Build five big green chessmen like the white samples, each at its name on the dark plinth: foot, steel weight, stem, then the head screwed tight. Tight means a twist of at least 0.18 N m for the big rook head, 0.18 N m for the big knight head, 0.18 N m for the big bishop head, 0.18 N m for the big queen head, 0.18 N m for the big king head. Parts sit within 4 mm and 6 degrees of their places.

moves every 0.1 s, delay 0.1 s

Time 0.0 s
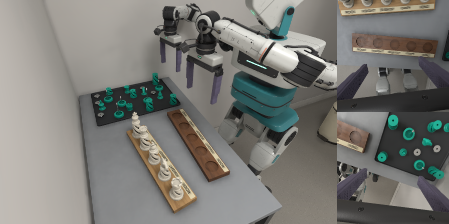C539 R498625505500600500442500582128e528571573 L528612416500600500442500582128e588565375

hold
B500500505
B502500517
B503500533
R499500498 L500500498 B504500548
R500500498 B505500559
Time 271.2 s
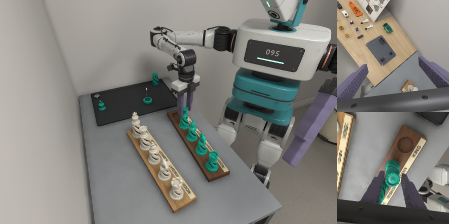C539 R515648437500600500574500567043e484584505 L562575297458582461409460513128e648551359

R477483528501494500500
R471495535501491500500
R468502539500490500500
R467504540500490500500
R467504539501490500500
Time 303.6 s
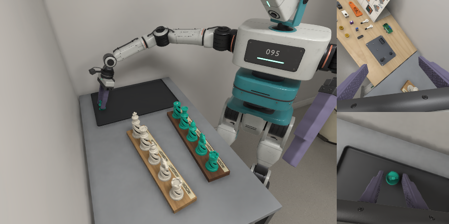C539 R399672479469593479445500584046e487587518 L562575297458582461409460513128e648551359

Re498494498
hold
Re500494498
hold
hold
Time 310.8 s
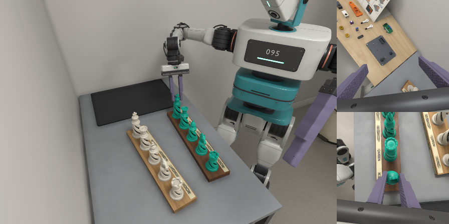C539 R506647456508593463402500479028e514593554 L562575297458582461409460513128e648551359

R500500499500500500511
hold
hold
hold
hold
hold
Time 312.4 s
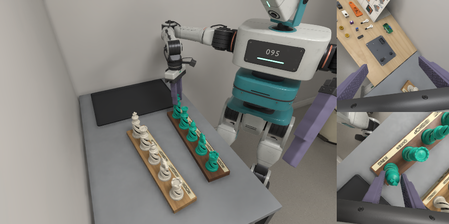C539 R507649456506600493461495408039e497586538 L562575297458582461409460513128e648551359

R499502501505454506500
R499500501501449502500
R500500500500447500500
R500500500500447500500
R500500500500446500500
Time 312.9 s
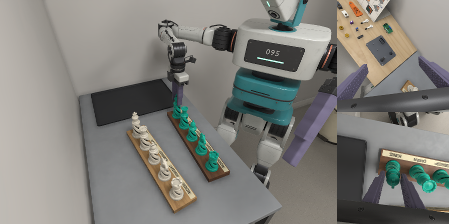C539 R506650457500600500551500414039e492583530 L562575297458582461409460513128e648551359

R500500500500446500500
R500500500500446500500
R500500500500450500500
R500500500500469500500
R500500500500489500500
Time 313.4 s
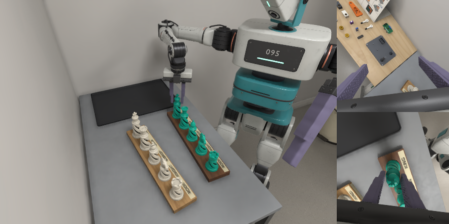C539 R506650457500600500600500493039e492583530 L562575297458582461409460513128e648551359

hold
hold
R500500500500501500461
hold
hold
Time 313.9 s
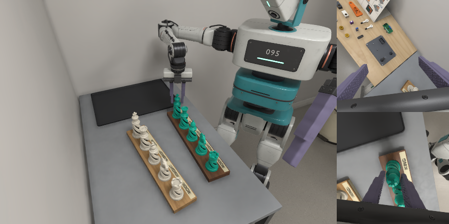C539 R506650457500600500600500497039e492583530 L562575297458582461409460513128e648551359

hold
hold
hold
R500501500500501500500
R500503500500511500500
R500505500500524499500
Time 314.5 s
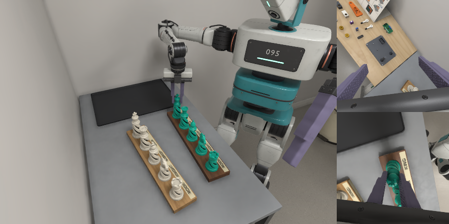C539 R506650457499600500600501496028e492583530 L562575297458582461409460513128e648551359

R500505500499540499500
R500505500499553500500
R500505500500558500500
R500505500500558499500
R500505500500559499500
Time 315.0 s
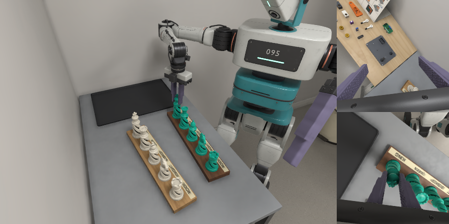C539 R506650457499600500568501427028e492583530 L562575297458582461409460513128e648551359

R500505500500559499500
R500506500499559500500
R500506500499559500500
R500506500499559499500
R500506500499559499500
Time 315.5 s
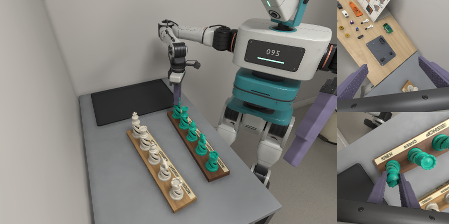C539 R506650457499600500464500407028e492583530 L562575297458582461409460513128e648551359

R500506500499559500500
R500506500500559500500
R500506501500559500500
R500506501500559500500
R500506501500559500500
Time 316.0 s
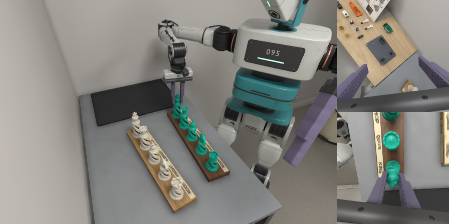C539 R506650456500600500400500491028e492583530 L562575297458582461409460513128e648551359

R500506501500559500500
R500506501500559500500
R500506501500559500500
R500506501500558500500
R500506501500558500500
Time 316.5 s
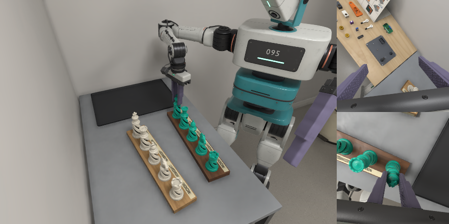C539 R506650456500600500448500585028e492583530 L562575297458582461409460513128e648551359

R500506501500559500500
R500506501500559499500
R500506501500559499500
R501505500500557500500
R501503500500546500500
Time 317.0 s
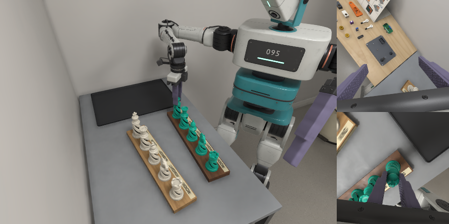C539 R506650457500600500553500585028e492583531 L562575297458582461409460513128e648551359

R500502500500532499500
R500501500500517500500
R501501500500506500500
hold
hold
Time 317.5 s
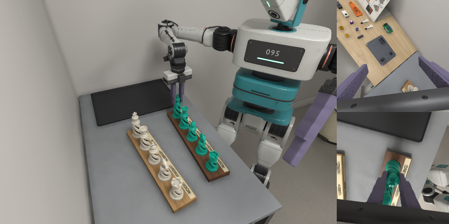C539 R506650457500600500588500548028e492583530 L562575297458582461409460513128e648551359

R500501500500500500514
R500501500500500500511
hold
hold
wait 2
R500500500500487500500
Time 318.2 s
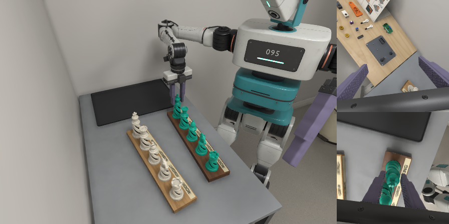C539 R506650457500600500588500548039e492583530 L562575297458582461409460513128e648551359

R500500500500463500500
R500500500500447500500
R500500500500443500500
R500500500500442500500
R500500500500441500500
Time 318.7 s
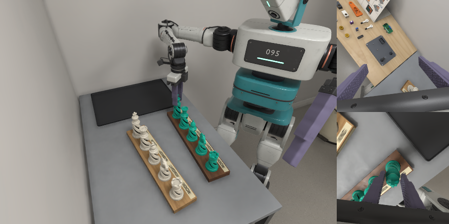C539 R506650457500600500537500593039e492583531 L562575297458582461409460513128e648551359

R500500500500442500500
R500500500500442500500
R500500500500442500500
R500501500501442500500
R500501500500442501500
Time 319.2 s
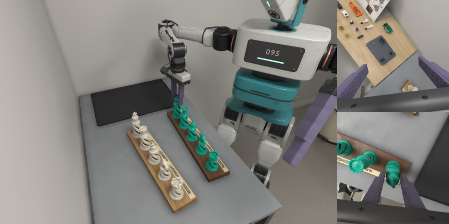C539 R506650457500600499441501581039e493583531 L562575297458582461409460513128e648551359

R500500500500442501500
R500500501500441500500
R500500500500441500500
R500500500500442500500
R500500500500442501500
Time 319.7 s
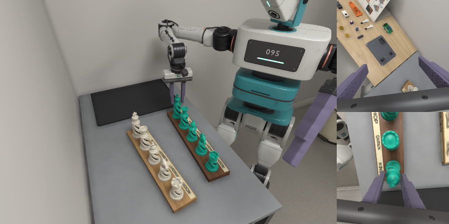C539 R506650457500600500404500471039e493583531 L562575297458582461409460513128e648551359

R500500500500442501500
R500500500500442500500
R500500500500442500500
R500500500500442500500
R500500500500442500500
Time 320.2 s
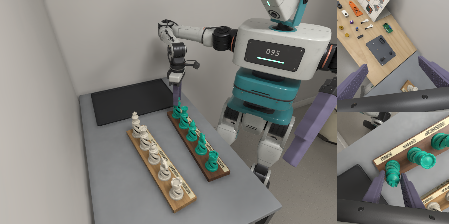C539 R506650457500600500483500401039e493583531 L562575297458582461409460513128e648551359

R500500500500442500500
R500500500500442501500
R500500500500441501500
R500500500500441500500
R500500500500442500500
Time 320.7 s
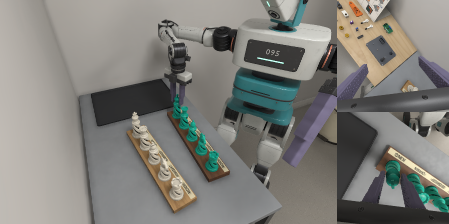C539 R506650457499600500581501442039e492583530 L562575297458582461409460513128e648551359

R500500500500456500500
R500500500500479500500
hold
hold
R500500500500500500461
